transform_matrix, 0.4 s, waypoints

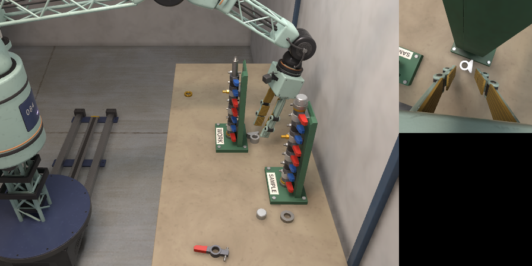R 998 0 65, -29 -7 -96, -23 97 0, 62. Base. Camera 777 -1170 977, -1 78 -63, 100 1 -1
matrix: -0.931 -0.228 -0.287 0.998 -0.217 0.974 -0.069 0.000 0.295 -0.002 -0.956 0.065; gripper: 0.062
base: 0.000 0.000 0.000

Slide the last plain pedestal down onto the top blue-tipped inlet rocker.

matrix: -0.933 -0.219 -0.287 0.988 -0.209 0.976 -0.066 -0.002 0.294 -0.002 -0.956 0.031
